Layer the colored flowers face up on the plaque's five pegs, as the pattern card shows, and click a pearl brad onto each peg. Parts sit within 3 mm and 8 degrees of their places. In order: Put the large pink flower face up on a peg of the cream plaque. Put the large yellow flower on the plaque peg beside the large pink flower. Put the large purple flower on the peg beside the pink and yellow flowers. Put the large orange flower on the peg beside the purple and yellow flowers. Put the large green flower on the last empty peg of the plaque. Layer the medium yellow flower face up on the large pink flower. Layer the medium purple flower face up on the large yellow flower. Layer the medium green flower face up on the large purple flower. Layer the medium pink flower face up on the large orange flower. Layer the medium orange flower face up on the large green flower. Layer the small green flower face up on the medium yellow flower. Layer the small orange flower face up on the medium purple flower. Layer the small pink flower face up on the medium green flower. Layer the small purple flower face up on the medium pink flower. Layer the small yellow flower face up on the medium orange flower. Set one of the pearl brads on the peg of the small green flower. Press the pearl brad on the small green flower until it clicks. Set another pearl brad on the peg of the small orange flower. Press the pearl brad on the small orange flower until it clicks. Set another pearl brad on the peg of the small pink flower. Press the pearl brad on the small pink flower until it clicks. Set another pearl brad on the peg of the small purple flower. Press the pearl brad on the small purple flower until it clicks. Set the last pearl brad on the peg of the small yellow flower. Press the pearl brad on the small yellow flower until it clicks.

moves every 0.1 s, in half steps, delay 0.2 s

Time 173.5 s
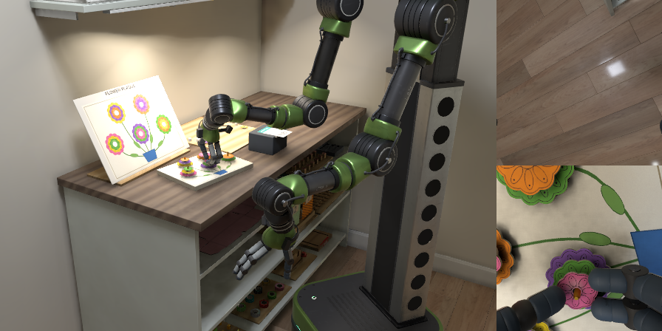C522 R467672676496600508554510417016t500482629i512515630m488515630e555631697 L514691536466594499585531542126t500575645i512426647m488426647e586626582

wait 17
R502498499t500501500
R502496499m500499500
R502494499t500499500i500501500m500501500
R501488502t500498500i500502500m500502500
R502474506500502500500t500497500i500504500m500504500
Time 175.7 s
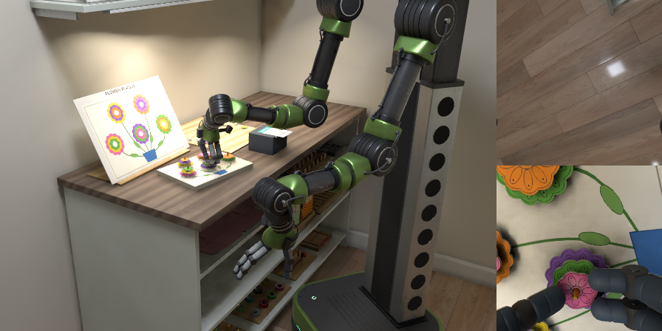C522 R467672676496600508554509417017t500481630i512515630m488515630e555631697 L514691536466594499585531542126t500575645i512426647m488426647e586626582

R500458515499504502500t500496500i500507500m500506500
R493450543498508501500
R488448578496512501500t500498500
R482454613496516499500m500502501
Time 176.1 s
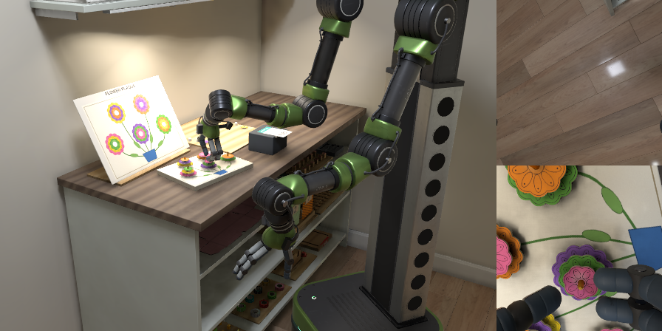C522 R467666678495600508553509416026t500478630i512521631m488520630e554631697 L514691536466594499585531542126t500575645i512426647m488426647e586626582

R478460637496518499500
R478470651497520497500
R477478656498520499500
R479490657498520499500
